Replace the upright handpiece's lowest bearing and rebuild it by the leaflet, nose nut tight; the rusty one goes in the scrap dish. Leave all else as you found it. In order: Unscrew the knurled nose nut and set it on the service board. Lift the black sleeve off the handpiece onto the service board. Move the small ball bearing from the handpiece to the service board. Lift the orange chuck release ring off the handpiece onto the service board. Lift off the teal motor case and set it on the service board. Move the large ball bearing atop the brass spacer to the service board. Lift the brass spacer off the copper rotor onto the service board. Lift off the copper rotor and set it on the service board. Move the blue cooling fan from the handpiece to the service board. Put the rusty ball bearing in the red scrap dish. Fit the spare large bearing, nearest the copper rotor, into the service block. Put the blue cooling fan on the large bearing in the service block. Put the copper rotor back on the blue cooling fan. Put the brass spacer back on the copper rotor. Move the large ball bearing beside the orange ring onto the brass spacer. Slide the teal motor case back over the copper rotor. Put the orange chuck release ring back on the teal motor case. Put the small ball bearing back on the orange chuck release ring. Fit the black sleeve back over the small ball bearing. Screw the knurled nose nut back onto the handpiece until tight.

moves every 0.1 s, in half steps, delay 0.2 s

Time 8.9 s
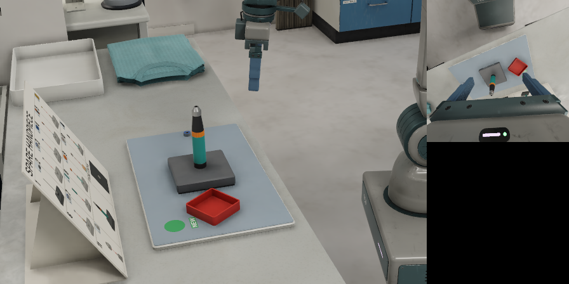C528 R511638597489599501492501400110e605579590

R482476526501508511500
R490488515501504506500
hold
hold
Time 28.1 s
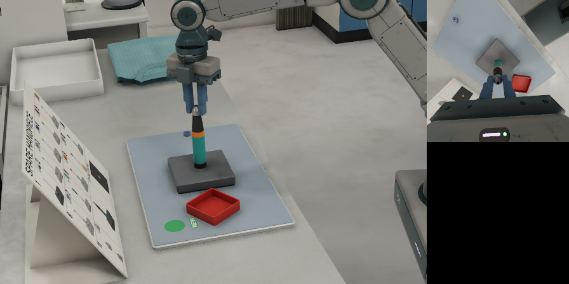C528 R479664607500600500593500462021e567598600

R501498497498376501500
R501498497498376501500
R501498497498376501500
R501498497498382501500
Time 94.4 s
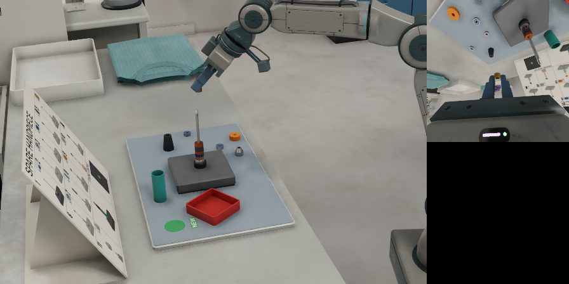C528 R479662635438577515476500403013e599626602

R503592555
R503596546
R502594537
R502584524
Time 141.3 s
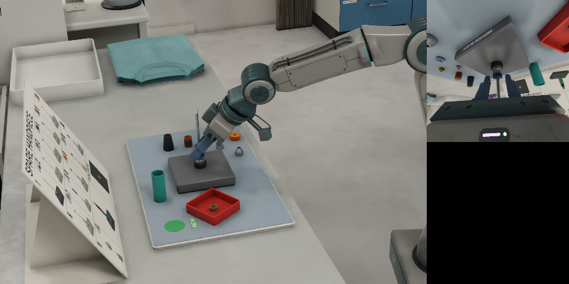C528 R477689608437576516476500403033e600625594

R569474521
R544484555
R505500584
R466512599
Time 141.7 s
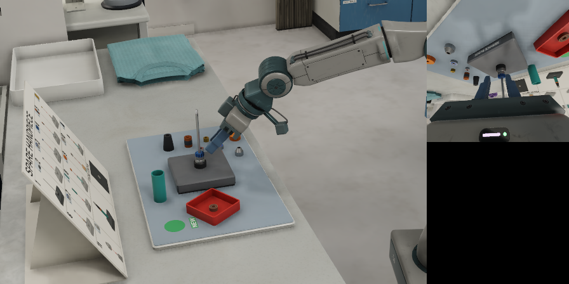C528 R488685609437576516476500403033e611623591

R444516593
R434516587
R435516582
R446512571
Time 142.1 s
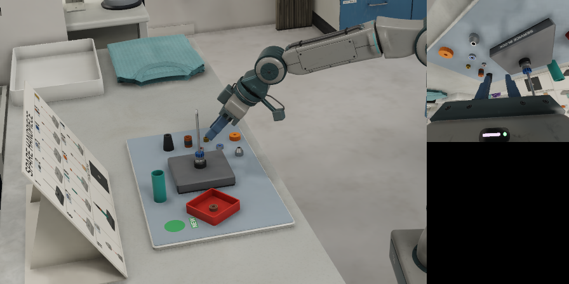C528 R482687629438577516476500403033e600625598

R457510558
R470506542
R481504527
R489502513
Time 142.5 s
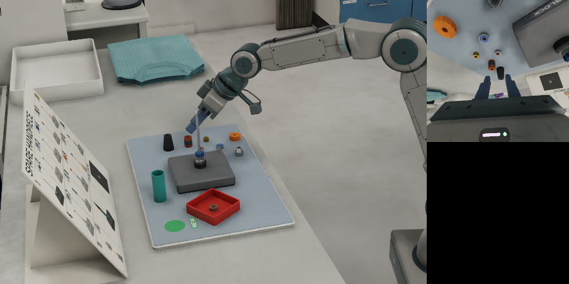C528 R473689642438577516476500403033e591629604

hold
hold
hold
R497518499
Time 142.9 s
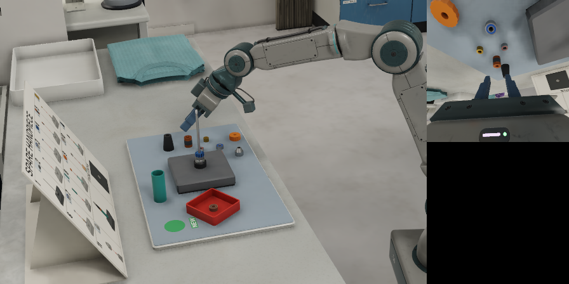C528 R470690645438577516476500403033e588630607

R496536500
R496548500
R496546500
R497538499
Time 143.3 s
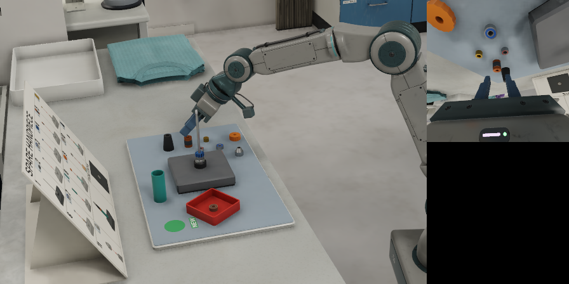C528 R469696645438577516476500403033e586631607

R498528501
R500514500
hold
hold
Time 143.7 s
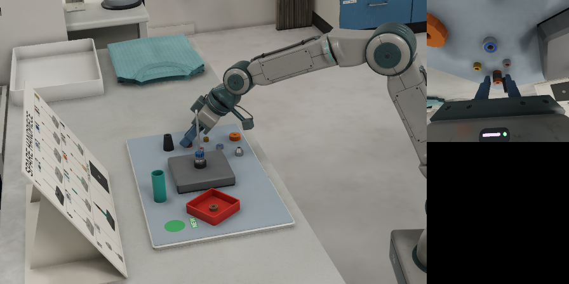C528 R469702645438576516476500403033e585632608

R500498500500500500467
hold
R500500500
hold
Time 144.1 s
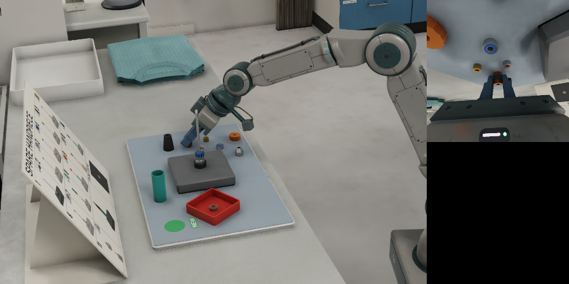C528 R469702645438576516476500403019e585632608

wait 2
R502480499
R501456497
R502426492
R503408485
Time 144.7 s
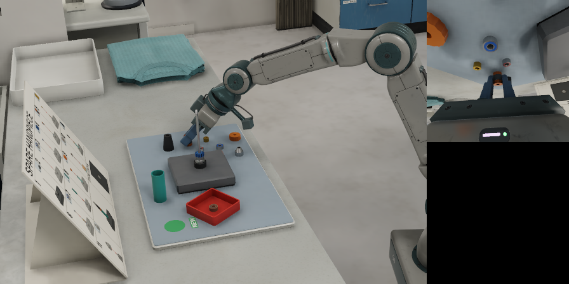C528 R469699645437576516476500403019e585632608

R505398472
R507400464
R511402457
R511404453
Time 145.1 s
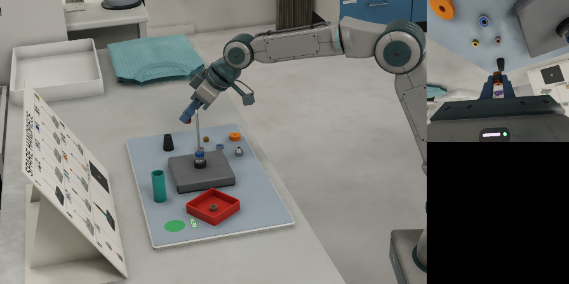C528 R469681641438576516475500403019e589630605

R511408446
R513414438
R518428426
R521446415
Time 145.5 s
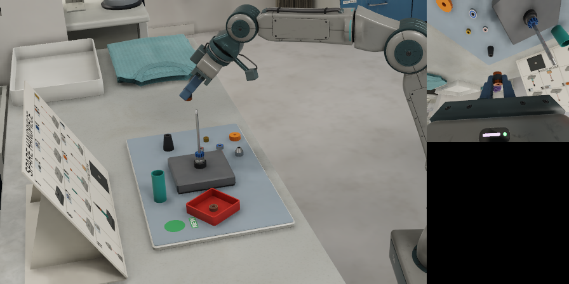C528 R472662631438576516475500403019e593628600

R520470413
R519490419
R512514443
R508528468
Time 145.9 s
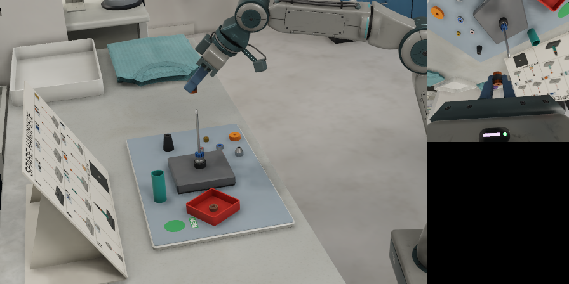C528 R477652612437576516475500403019e599625594

R503530489
R501522497
hold
hold
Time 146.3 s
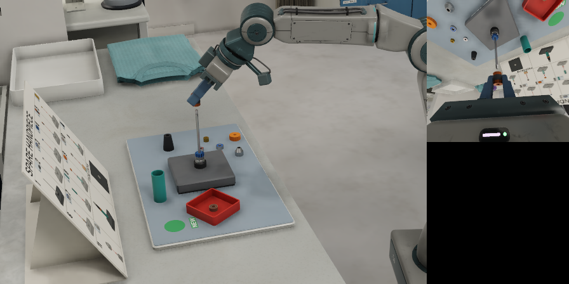C528 R478657608437576516475500403019e601625593

hold
R500502500
R500504500
R501506502
R501506502
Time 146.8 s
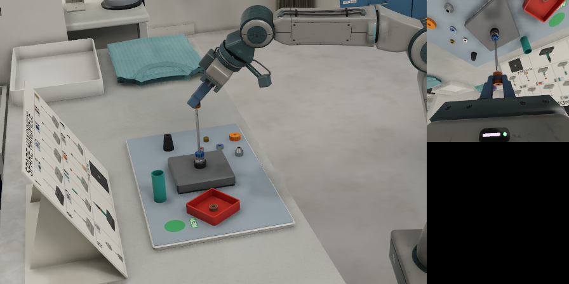C528 R478658608437576516475500403019e601625593

R500508500
R500508500
R500506500
R500506500
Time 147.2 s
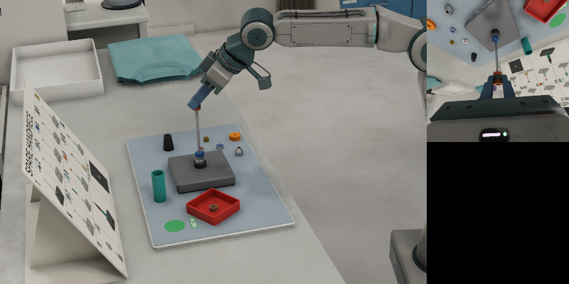C528 R478659608438576516475500403019e601625593

R500508500
hold
hold
hold
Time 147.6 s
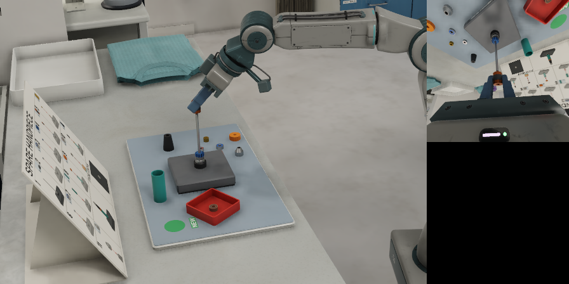C528 R478661608437576516475500403019e602625593

R500518500
R500540500
R500564500
R500576500
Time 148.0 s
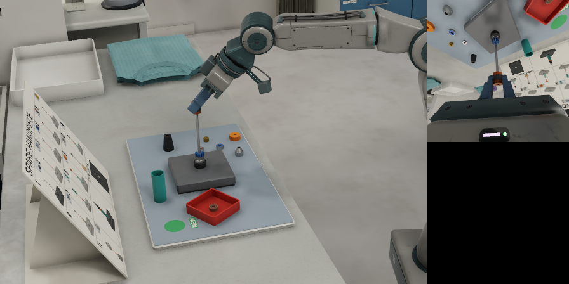C528 R478662608437576516475500403019e602625593

R500578500
R500570500
R500556500
R500540500
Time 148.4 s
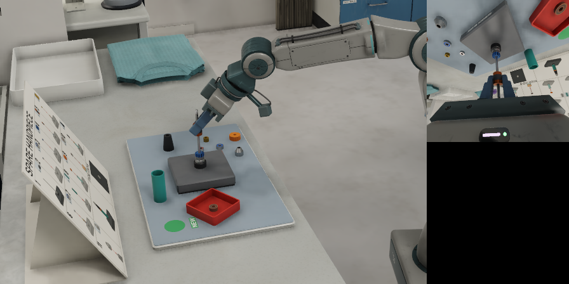C528 R478678608437576516475500403019e601625593

R500526500
R500518500
hold
hold
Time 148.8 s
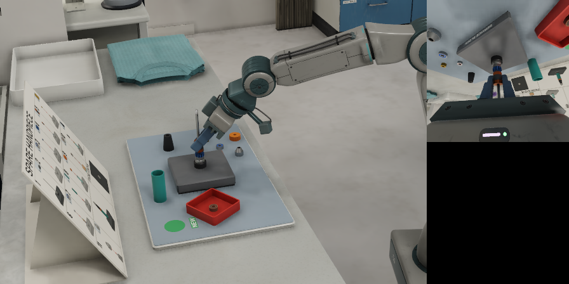C528 R477686608437576516476500403019e600625593

R500504500499500498513
hold
hold
hold
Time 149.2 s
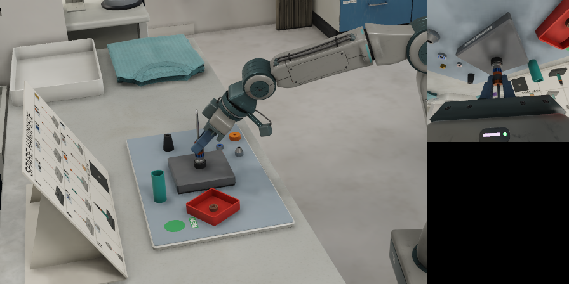C528 R477687608437576516476500403024e600625593

hold
hold
R520494496
R542490493
R565484505
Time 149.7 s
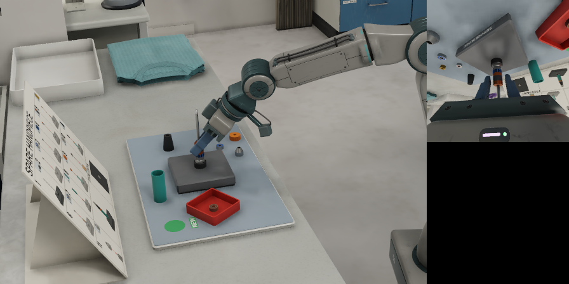C528 R478687608438577515476500403032e600625593

R570486527500500500496
R548492562
R516502592
R486514606
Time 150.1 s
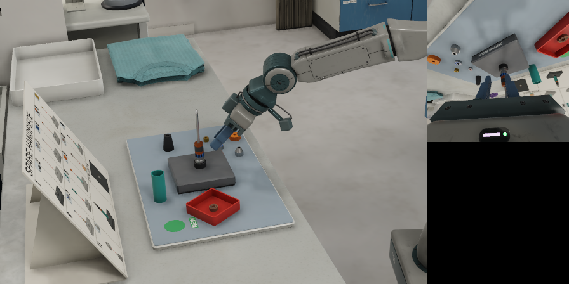C528 R490684611437576515476500403028e611623591

R471516605
R465518602
R467518598
R474514585
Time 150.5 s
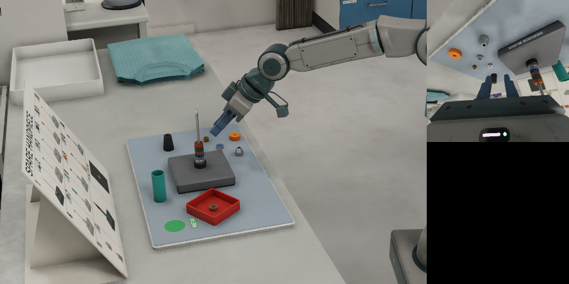C528 R487687632438577515476500403028e607624595

R476510568
R483508548
R490506531
R496502514
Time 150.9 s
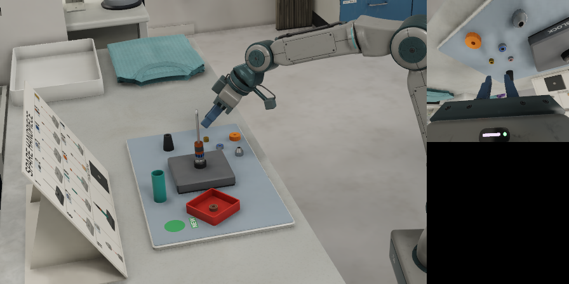C528 R482689648438577515476500403028e597627602

hold
hold
R500500500
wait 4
R497520502
R494538501
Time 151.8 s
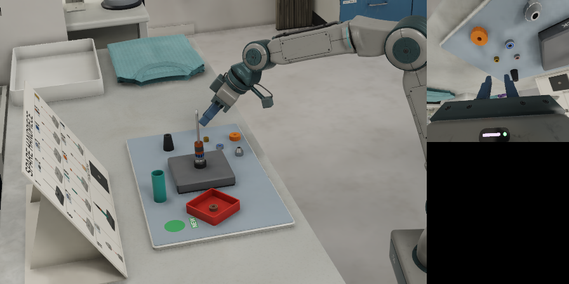C528 R481690651438577516476500403028e595628604

R492550502
R497544502
R497538502
R498528501
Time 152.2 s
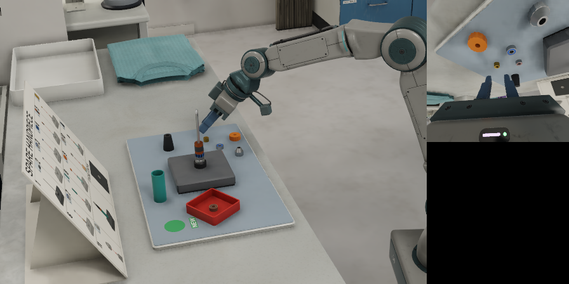C528 R480696651438577515476500403028e593628605

R500516500
hold
hold
R499500498500500500484
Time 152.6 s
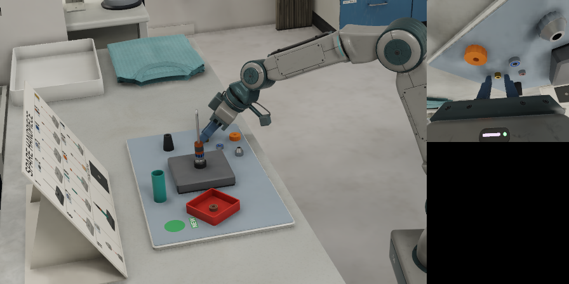C528 R479702652438577516476500403028e591629606

hold
hold
hold
R500500500500500500493
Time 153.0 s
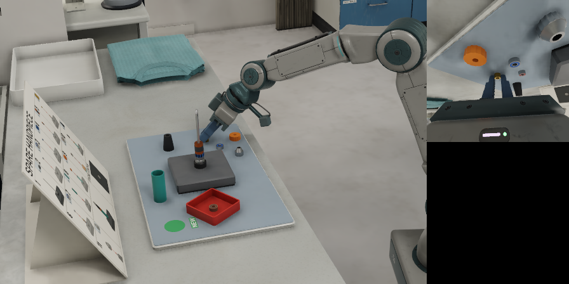C528 R479703651438577516476500403013e591629606

R500500500500500500493
R500498500500500500494
hold
hold
hold
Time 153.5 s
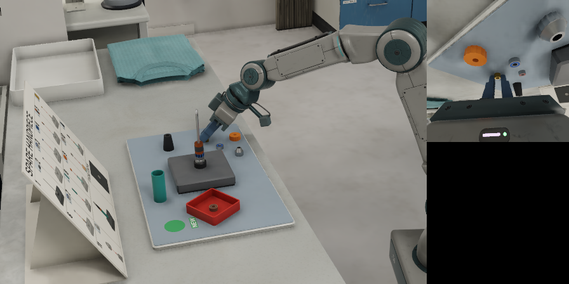C528 R479702651438577516476500403013e591629606

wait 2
R502480499
R501456497
R499424489
R498406480
R499396469
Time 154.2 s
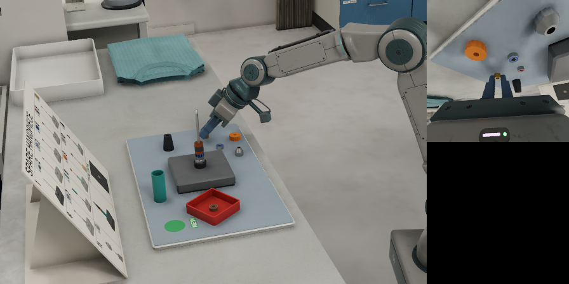C528 R479698651438577516476500403013e592629605

R497398458
R497402449
R496404443
R496410436
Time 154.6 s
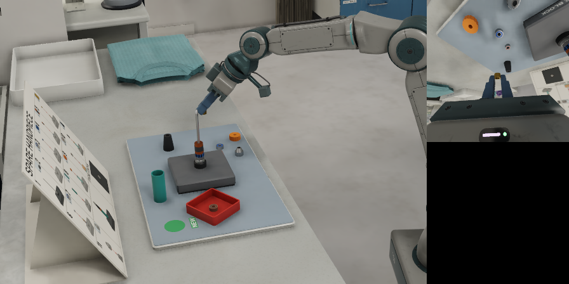C528 R479676644438577516475500403013e597626600

R496420427
R495434413
R493450405
R492470404
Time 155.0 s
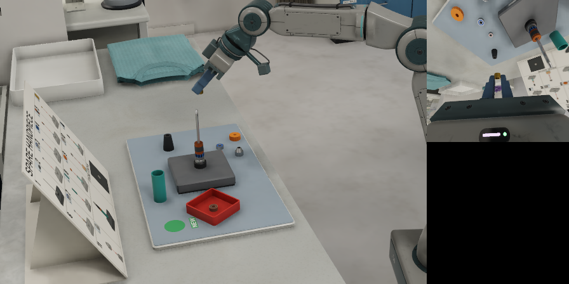C528 R479660632438577516475500403013e598626597

R496488411
R498512435
R498528464
R498532488
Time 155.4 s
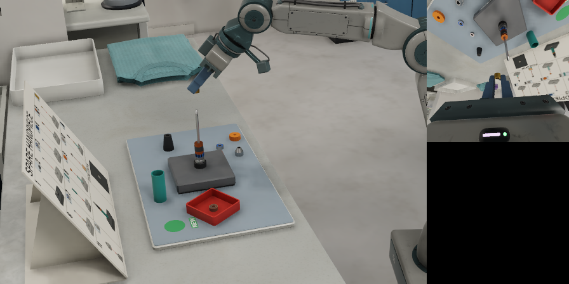C528 R478653611437576516475500403013e600625592

R500524496
R502512499
hold
hold
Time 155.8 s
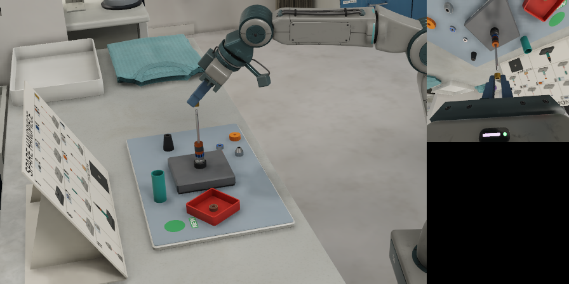C528 R477658608437576516475500403013e601625592

hold
R498502501
R498504501
R498508501
R500508500
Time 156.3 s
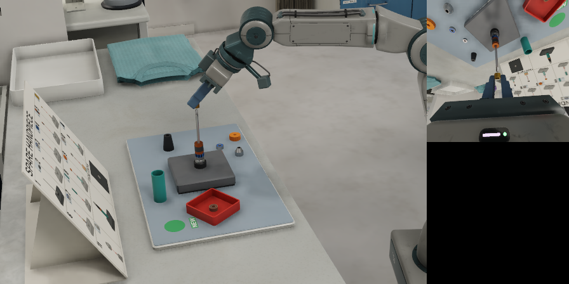C528 R477659608438577515475500403013e601625592

R500508500
R500506500
R500506500
R500508500
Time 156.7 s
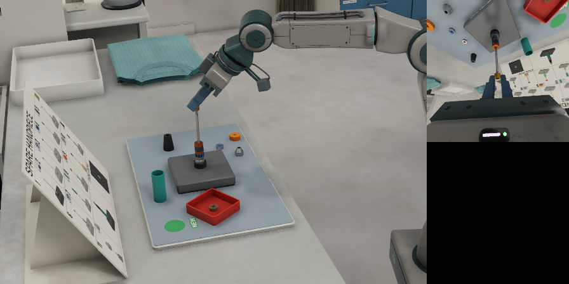C528 R477660608438577515475500403013e601625592

hold
hold
hold
R500520500
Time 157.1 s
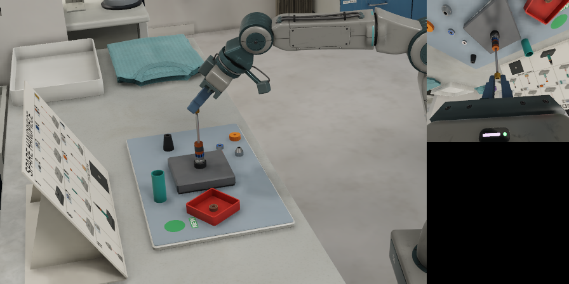C528 R477661608438577515475500403013e601625592

R500544500
R498566501
R498572501
R501564502
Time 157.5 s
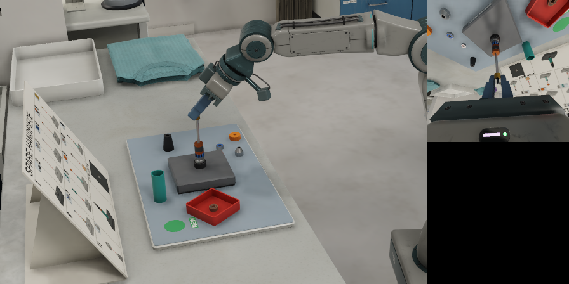C528 R477667608437576516475500403013e601625592

R501548502
R501530502
R500522500
hold
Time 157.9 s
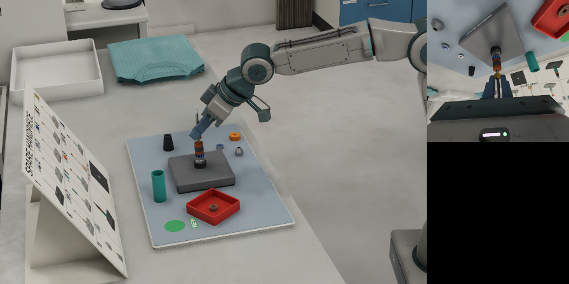C528 R477679608437576515476499403013e601625592

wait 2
R500500500
R500504500
R501508502
R500500500
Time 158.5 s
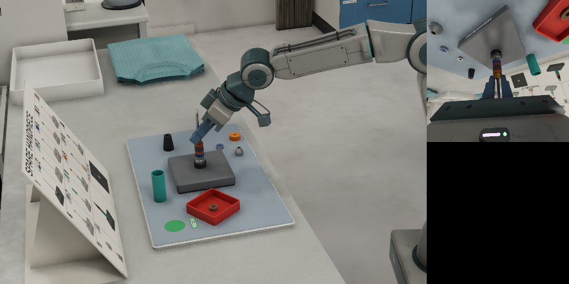C528 R477681608438577515476500403013e600625592

hold
hold
hold
hold
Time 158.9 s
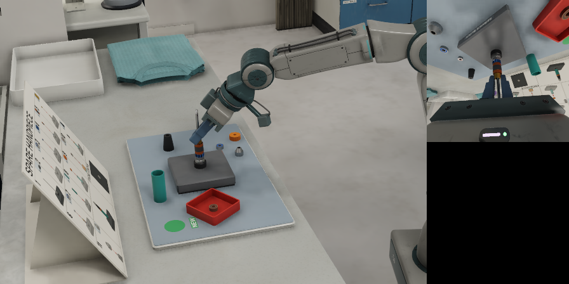C528 R477681608437577515476500403013e600625592

hold
R500500500500500500513
R501500502
hold
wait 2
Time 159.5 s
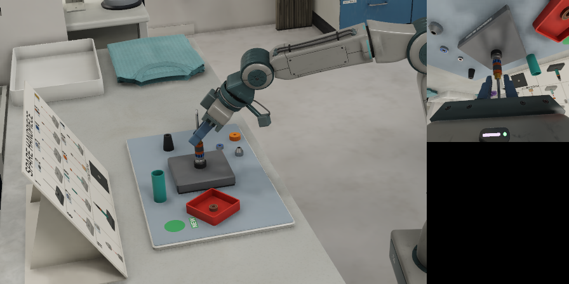C528 R477681608438577515476500403026e600625592

hold
R518496495
R538492495
R558492514
R562504541500500500507
R543518570
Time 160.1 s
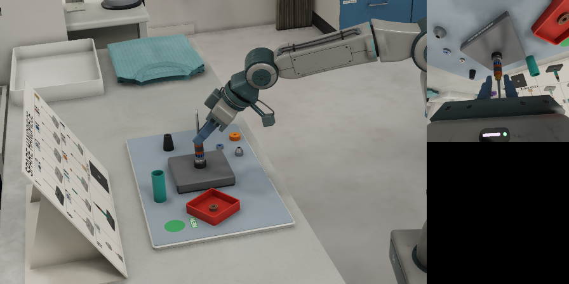C528 R482680608437576515476500403026e607623591

R517528589
R501534598
R501532593
R501526580
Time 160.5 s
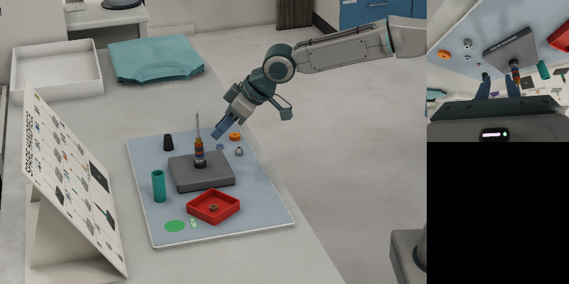C528 R489683620437576515476500403033e610623592

R500522566
R500516546
R500508530
R501504513
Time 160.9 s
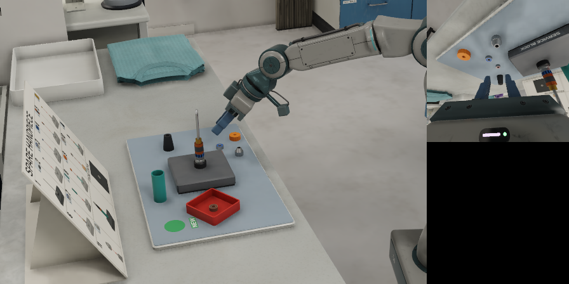C528 R489689637438577515476500403033e605624596

hold
R500500500
hold
R500502500
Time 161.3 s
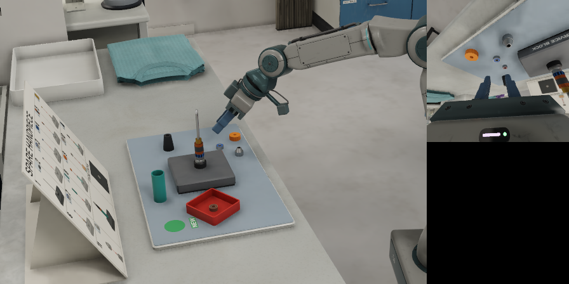C528 R489690641438577515476500403033e604624597

R498520501
R496538500
R494548501
R496546500
R497538502
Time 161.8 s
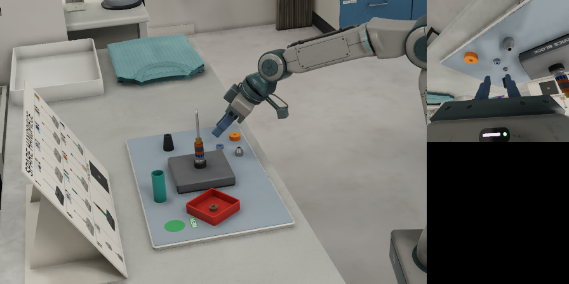C528 R489695641438577516476500403033e602625598

R498528501
R500514500
hold
hold
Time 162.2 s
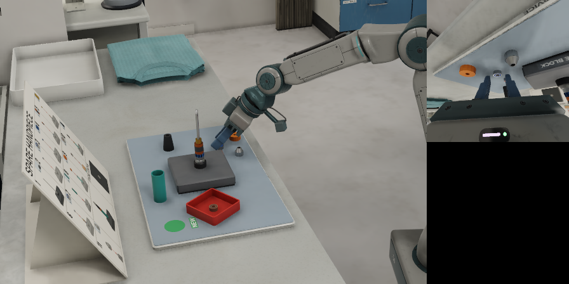C528 R488702641437577515476500403033e599626599

R500500500500500500467
hold
hold
hold
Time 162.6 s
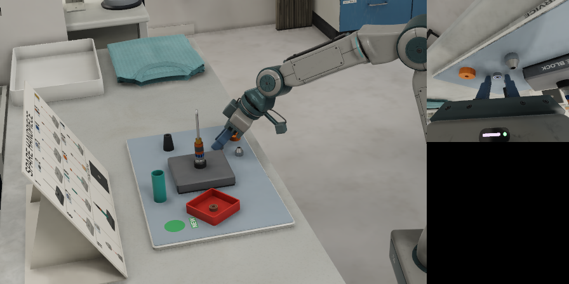C528 R488703641437576516476500403017e599626599

hold
hold
R500476500
R499450498
R497416490
